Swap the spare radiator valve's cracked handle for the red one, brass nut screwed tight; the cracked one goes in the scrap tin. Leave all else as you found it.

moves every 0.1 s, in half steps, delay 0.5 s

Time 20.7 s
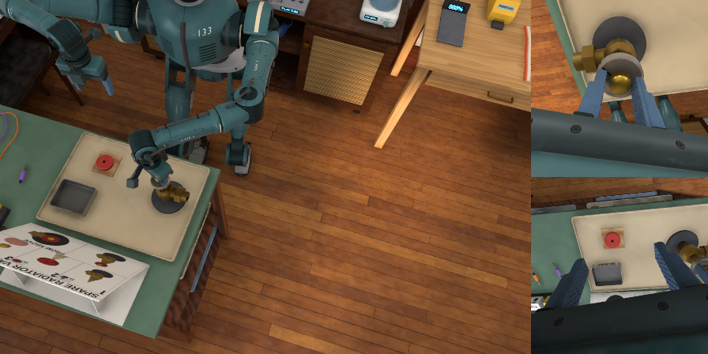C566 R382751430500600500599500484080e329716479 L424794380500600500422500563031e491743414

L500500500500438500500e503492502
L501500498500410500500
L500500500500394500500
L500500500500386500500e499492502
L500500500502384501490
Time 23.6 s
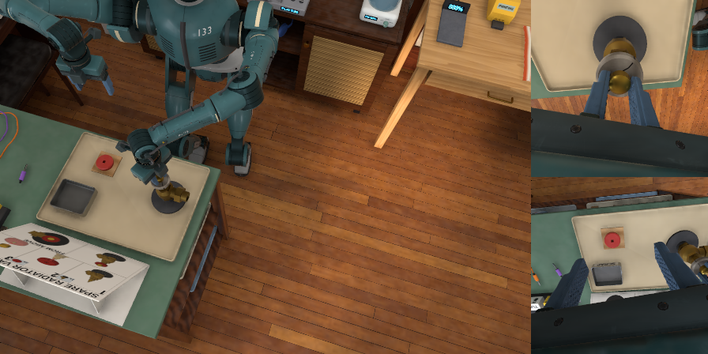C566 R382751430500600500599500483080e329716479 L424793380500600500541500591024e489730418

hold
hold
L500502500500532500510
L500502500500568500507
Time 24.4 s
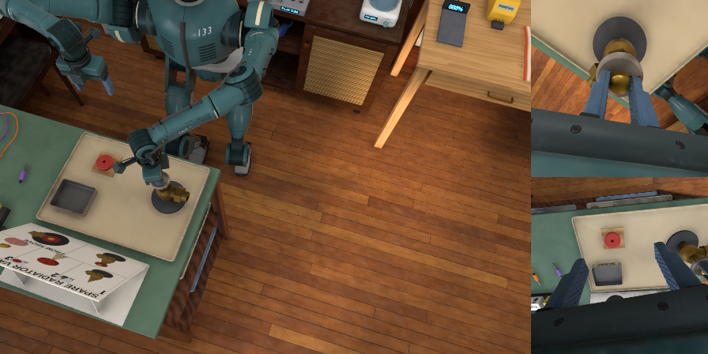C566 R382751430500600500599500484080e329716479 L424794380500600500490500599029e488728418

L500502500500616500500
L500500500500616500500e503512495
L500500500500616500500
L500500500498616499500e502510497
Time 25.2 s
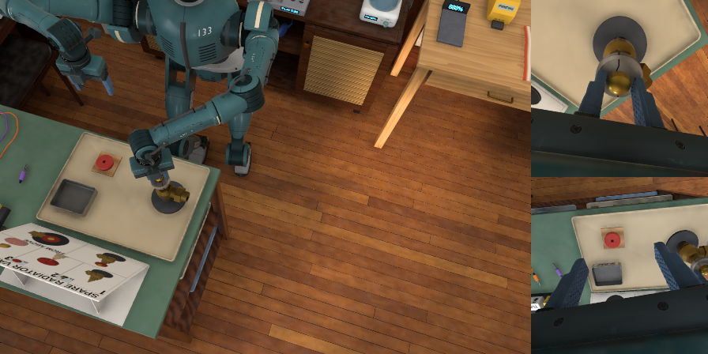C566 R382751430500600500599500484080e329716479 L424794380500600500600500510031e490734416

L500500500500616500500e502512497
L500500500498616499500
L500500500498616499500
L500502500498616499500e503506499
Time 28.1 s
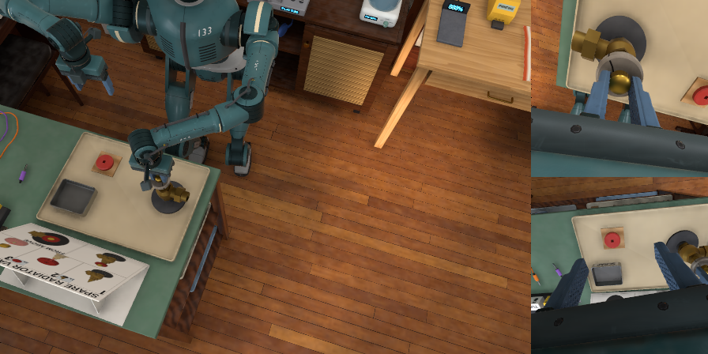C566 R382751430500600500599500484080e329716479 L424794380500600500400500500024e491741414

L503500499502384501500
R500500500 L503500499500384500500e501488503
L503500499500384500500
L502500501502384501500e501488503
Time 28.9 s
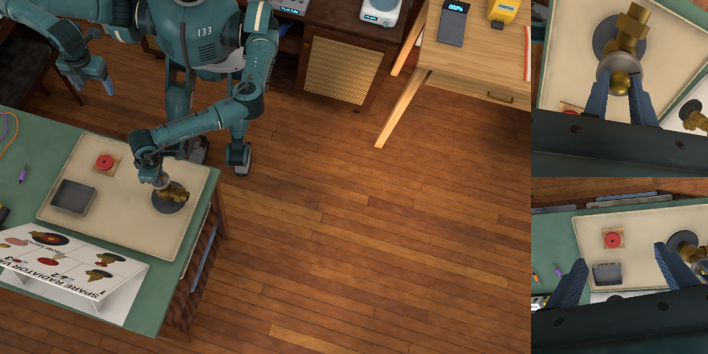C566 R382751430500600500599500484080e329716479 L424793380500600500510500400024e491738415

L502500501502384501500
L501500503502384501500e495486504
L501500503503384502500
L499500502503384502500
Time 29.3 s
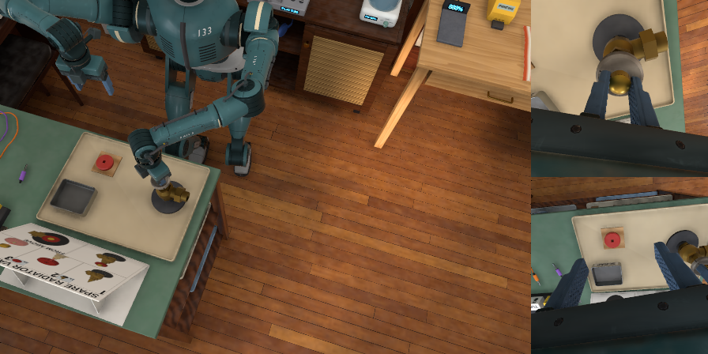C566 R382751430500600500599500484080e329716479 L424793379500600499581500441024e490736416

L499500502502384501500e497488505
L499498502501384503500
L499498502501384503500e497482505
L499498502502386501500
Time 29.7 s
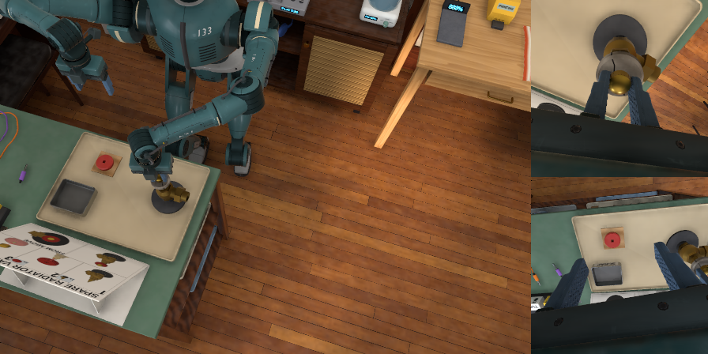C566 R382751430500600500599500484080e329716479 L424793379500600499598500520024e490733417

L499498502500400500500
L497498501500418500500e496488507
L497500501500450500500
hold
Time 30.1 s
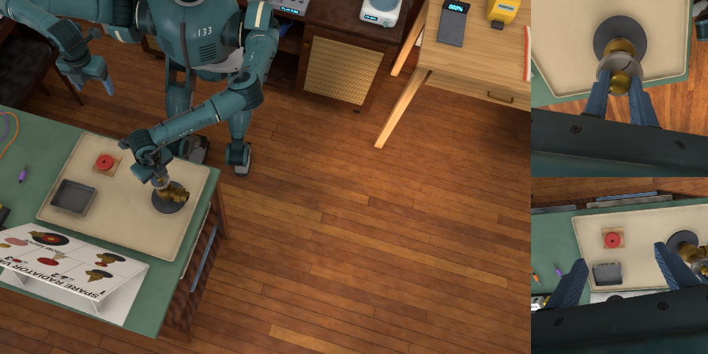C566 R382751430500600500599500484080e329716479 L425793380500600500551500586024e489730417

hold
hold
L498500499499534502510
L498500499499568502508
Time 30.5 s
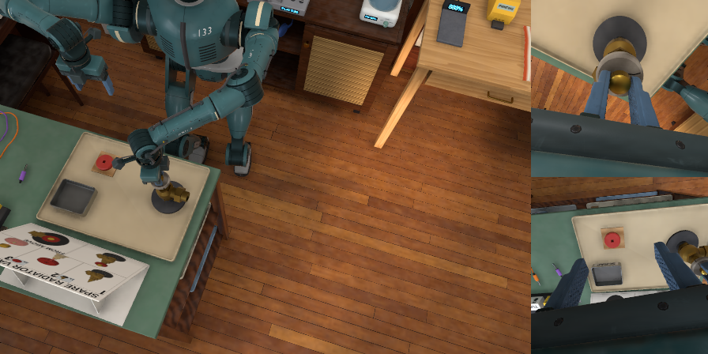C566 R382751430500600500599500484080e329716479 L425793380500600500487500599024e488728419

L498500499500596500500e503512495
L500500500498608499500
L502500501498614499500e503510495
L502500501500616500500
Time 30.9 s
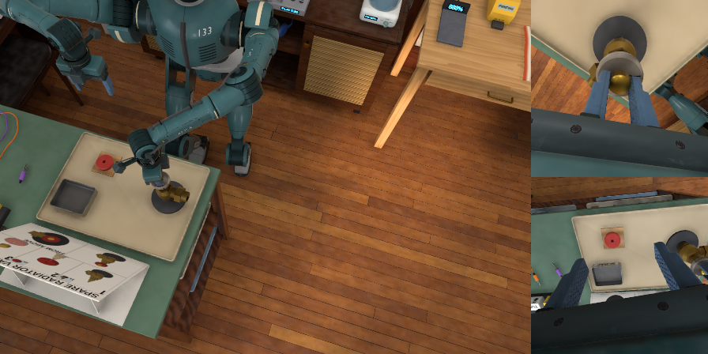C566 R382751430500600500599500484080e329716479 L425793380500600500485500599023e488728418

L501500498500616500500
L500500500498616499500e503514495
L500500500498616499500
L500500500498616499500e499508497
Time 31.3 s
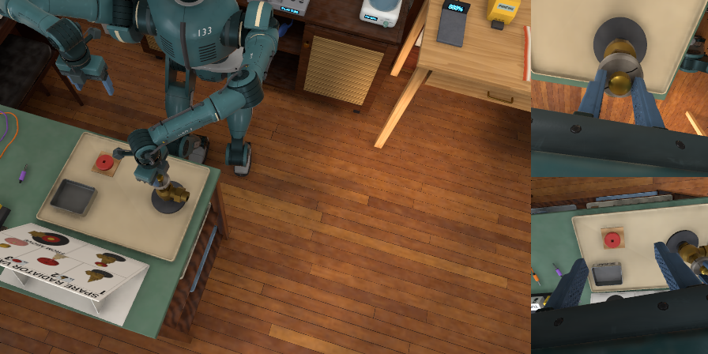C566 R382751430500600500599500484080e329716479 L424793380500600499552501585031e490731417

L500500500498616499500
L500500500498616499500
L500500500500616500500e498508496
L501500498500616500500
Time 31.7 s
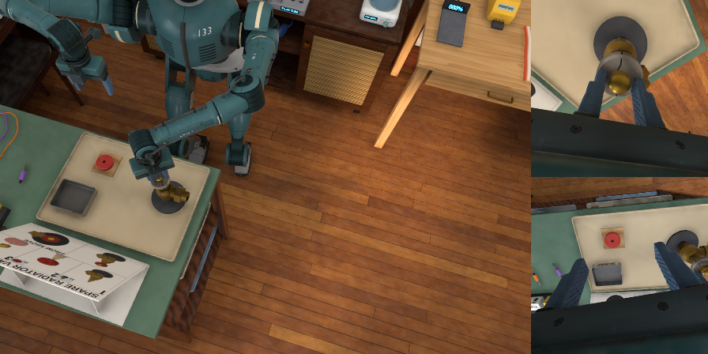C566 R382751430500600500599500484080e329716479 L424793380500600500600500508031e490734416

L500500500498616499500
L500502500498616499500e501510498
L500500500498616499500
L500500500498616499500
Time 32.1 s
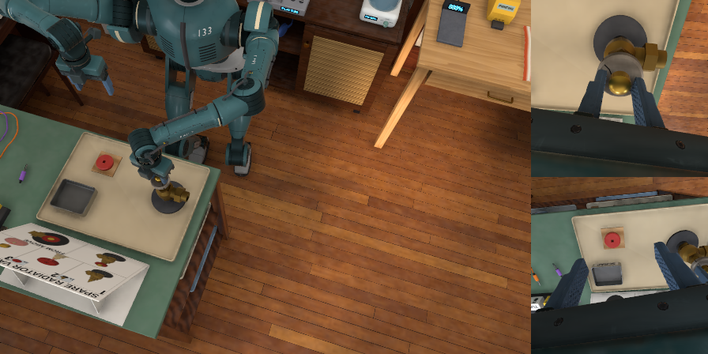C566 R382751430500600500599500484080e329716479 L424793380500600500573500432031e491736415

L500500500498616499500e501506498
L500502500500616500500
L500500500500616500500
L500500500498616499500e503508499
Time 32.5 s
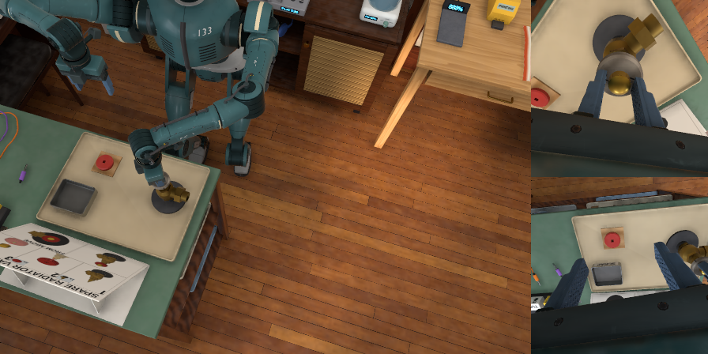C566 R382751430500600500599500484080e329716479 L424793380500600500509500400031e491738415

L500500500498616499500
L500500500498618499500e500502500
L500500500500616500500
L500500500500614500500
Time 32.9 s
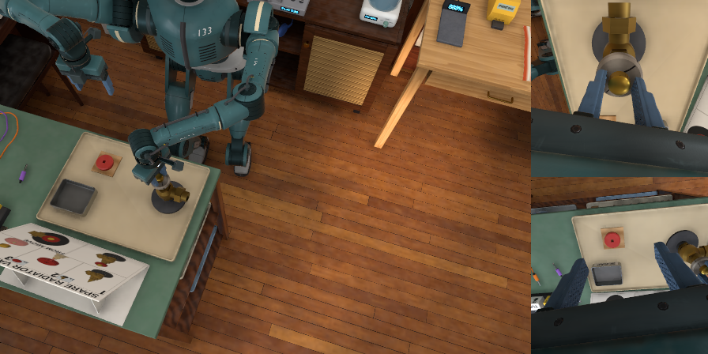C566 R382751430500600500599500484080e329716479 L424793380500600500433500426031e491741414

L500500500500602500500e498504499
L500500500497584501500
L500500500499550502500
L500500500500520500500
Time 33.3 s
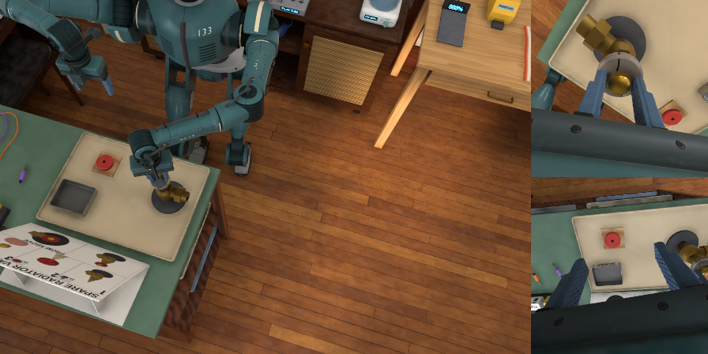C566 R382751430500600500599500484080e329716479 L424793380500600500401500511031e491741414

L500500500
hold
L500500500500494500486
L500500500500466500500
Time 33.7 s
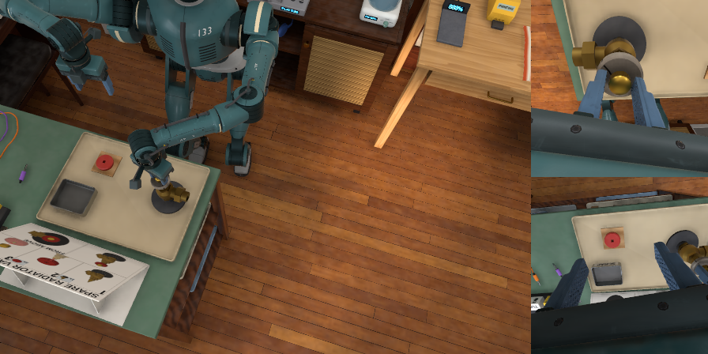C566 R382751430500600500599500484080e329716479 L424793380500600499422500563031e491742414

L500500500500434500500
L500500500502408501500e503492502
L500500500502392501500
L500500500500384500500
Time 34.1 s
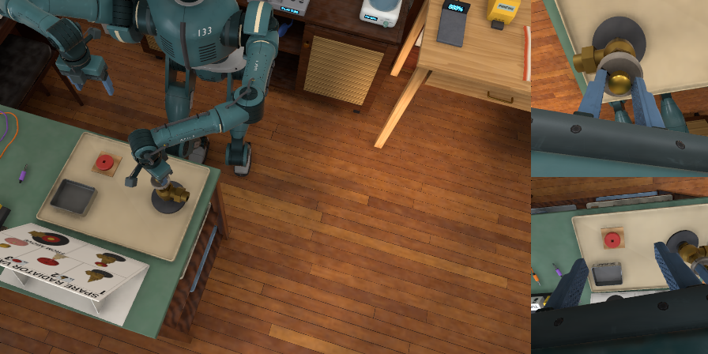C566 R382751430500600500599500484080e329716479 L424793380500600500425500566031e491743414

L500500500500384500490e499492502
L500500500502384501500
L500500500502384501500
L500500500502384501500e501490503
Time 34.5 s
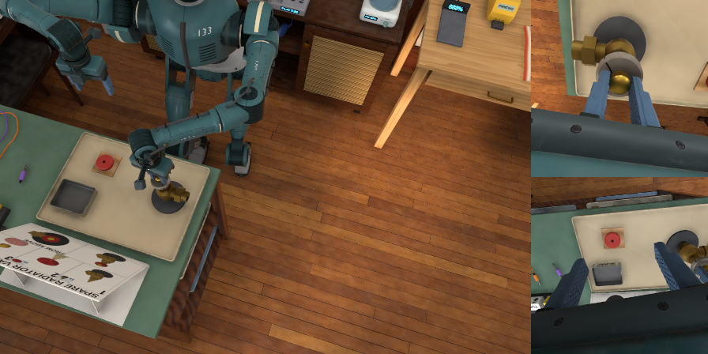C566 R382751430500600500599500484080e329716479 L424793380500600500401500511024e491741414

L500500500502384501500
L500500500502384501500
L500500500502384501500e501490503
L502500501502384501500
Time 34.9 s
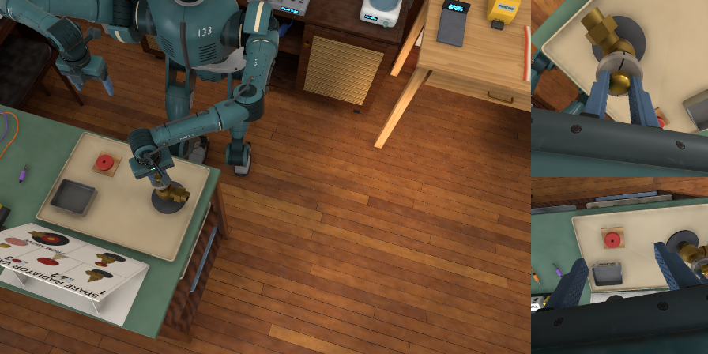C566 R382751430500600500599500484080e329716479 L424793380500600500419500441024e491740414

L502500501502384501500
L502500501502384501500e501490503
L502500501502382501500
L500500500502382501500
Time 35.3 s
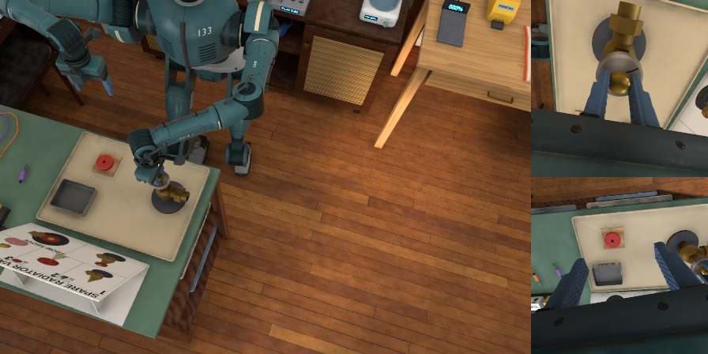C566 R382751430500600500599500484080e329716479 L424793380500600500488500401024e491738415

L500500500502384501500e498488503
L500498500501384503500
L500498500501384503500
L500498500501384503500e499486504
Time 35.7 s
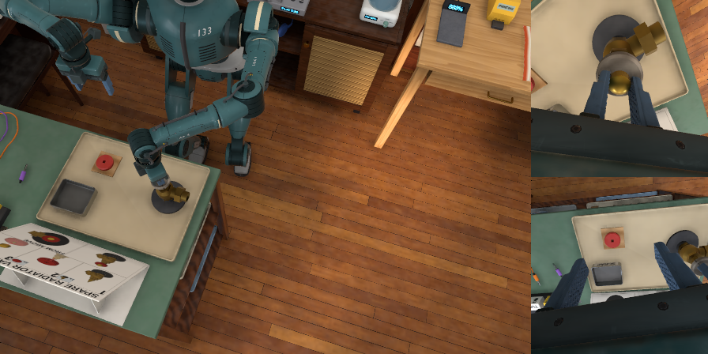C566 R382751430500600500599500484080e329716479 L424793380500600499566499425024e490736416

L500498500501384503500
L500498500501384503500
L500498500501384503500e499486504
L500498500501384503500
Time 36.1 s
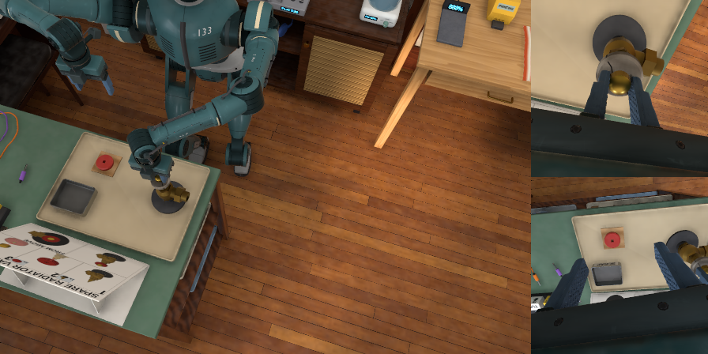C566 R382751430500600500599500484080e329716479 L424793380501600499600499498024e490734416

L499498502500386500500e494482508
L499498502500398500500
L500496500500414500500
L500496500502448501500
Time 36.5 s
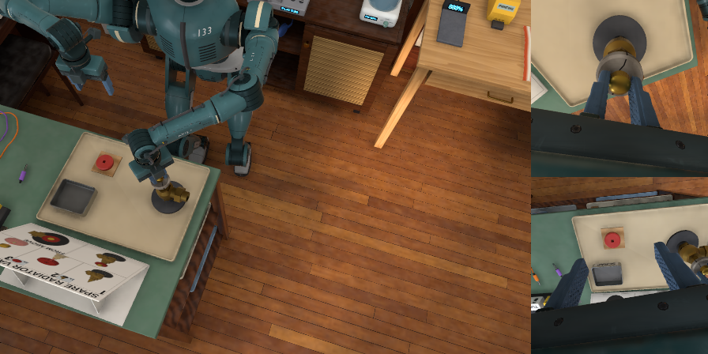C566 R382751430500600500599500484080e329716479 L424793380500600500560500580024e489731417

hold
hold
hold
R511508488 L500484500
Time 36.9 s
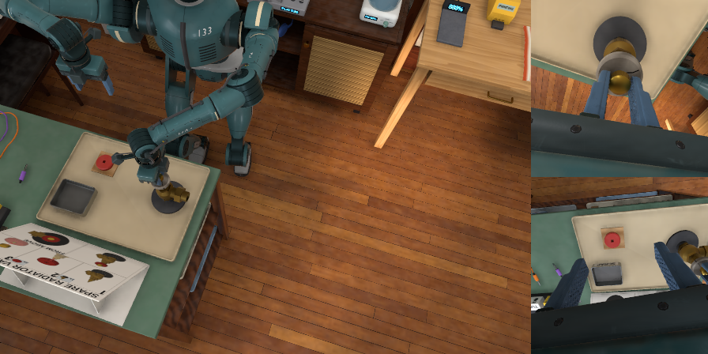C566 R382751430500600500599500484080e329716479 L424793380500600500499500600024e489729418

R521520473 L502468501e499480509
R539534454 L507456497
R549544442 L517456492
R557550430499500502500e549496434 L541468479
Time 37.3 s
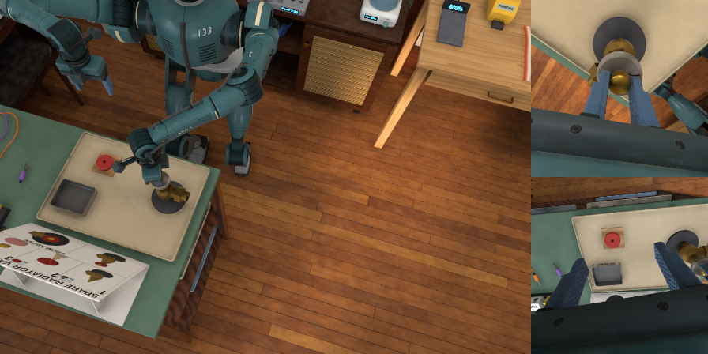C566 R382751430500600500599500484080e329716479 L424792380500600500483500599024e488728418

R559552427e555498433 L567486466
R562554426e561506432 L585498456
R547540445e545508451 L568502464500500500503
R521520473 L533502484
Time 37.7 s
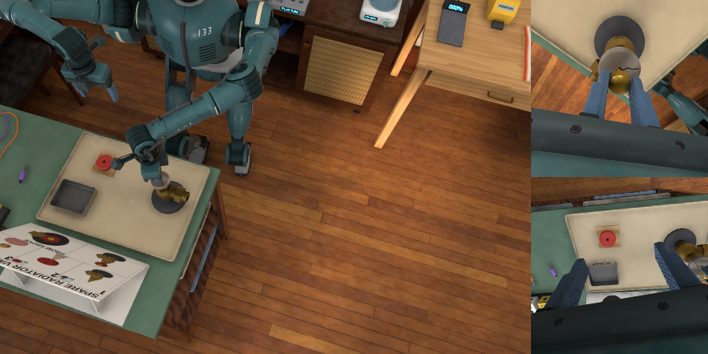C566 R387756424500600500599500484080e334716470 L425786379500600500483500599025e489725420

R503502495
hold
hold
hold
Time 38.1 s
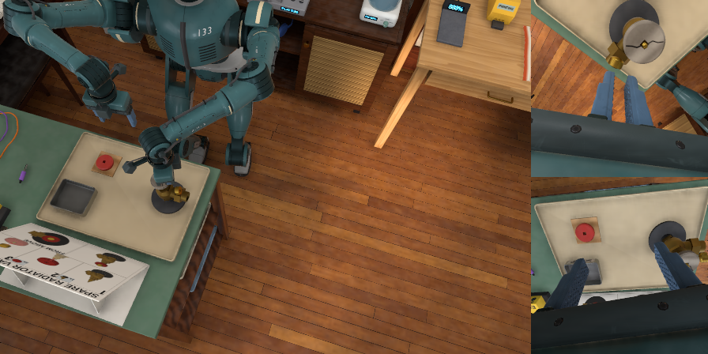C566 R400767409500600501599501483080e346717457 L439783372500600500483500599014e499724419

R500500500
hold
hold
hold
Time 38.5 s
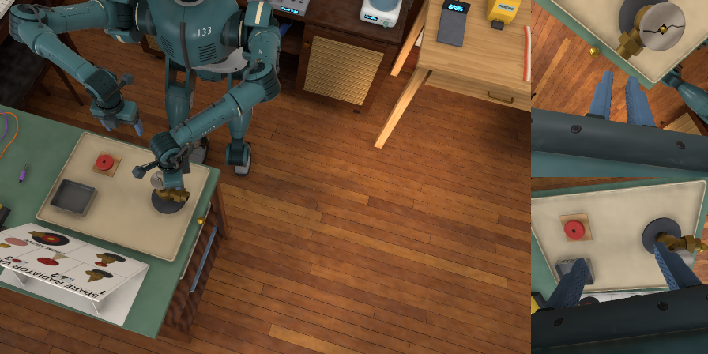C566 R401768407500600500599500483080e346717457 L441783371500600500483500599017e500724419

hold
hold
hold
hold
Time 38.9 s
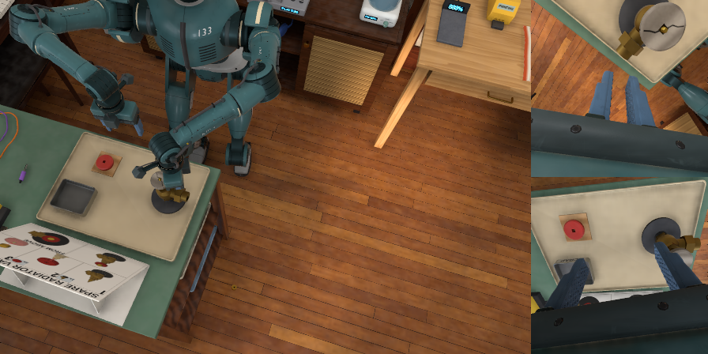C566 R401768407500600500599500483080e346717457 L441783371500600500483500599017e500724419

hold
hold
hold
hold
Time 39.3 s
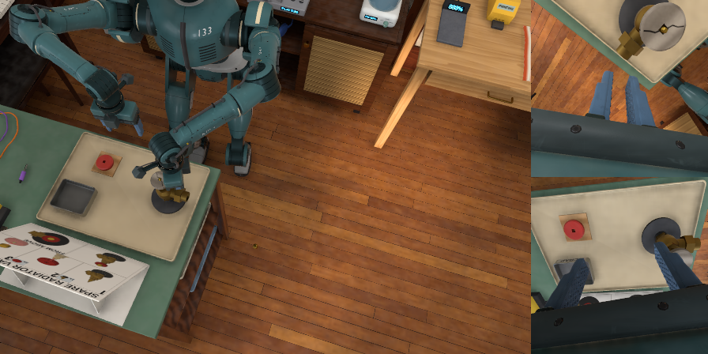C566 R401768407500600500599500483080e346717457 L441783371500600500483500599017e500724419

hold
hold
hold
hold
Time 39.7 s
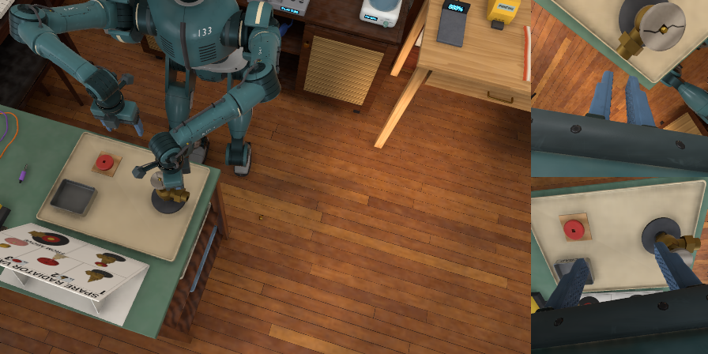C566 R401768407500600500599500483080e346717457 L441783371500600500483500599017e500724419

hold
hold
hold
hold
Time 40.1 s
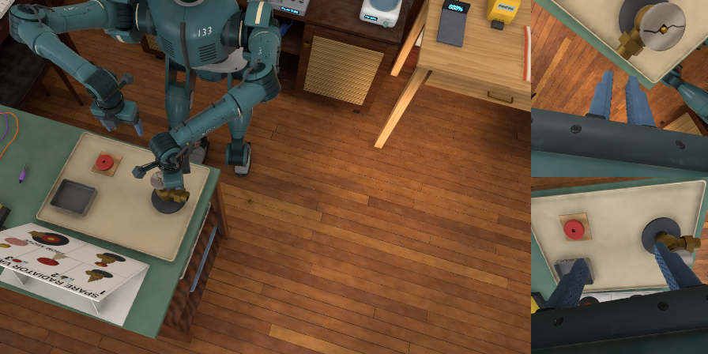C566 R401768407500600500599500483080e346717457 L441783371500600500483500599017e500724419

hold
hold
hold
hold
